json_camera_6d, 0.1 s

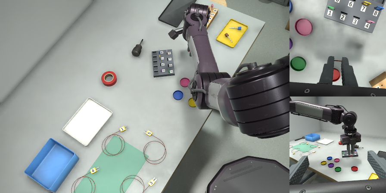R 515 -227 1034, -98 12 14, -5 -89 45, 110. L 181 -177 1251, 2 45 89, -28 -85 44, 13. Camera 1125, -11 -46 -88
{"right": {"position": [0.515, -0.227, 1.034], "rotation": [-0.175, -0.438, -0.882, -0.046, -0.891, 0.452], "gripper": 0.110}, "left": {"position": [0.181, -0.177, 1.251], "rotation": [-0.961, 0.254, -0.107, -0.275, -0.854, 0.442], "gripper": 0.013}}

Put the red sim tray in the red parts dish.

{"right": {"position": [0.515, -0.227, 1.034], "rotation": [-0.176, -0.437, -0.882, -0.046, -0.892, 0.451], "gripper": 0.110}, "left": {"position": [0.212, -0.182, 1.254], "rotation": [-0.927, 0.375, -0.020, -0.345, -0.830, 0.439], "gripper": 0.010}}
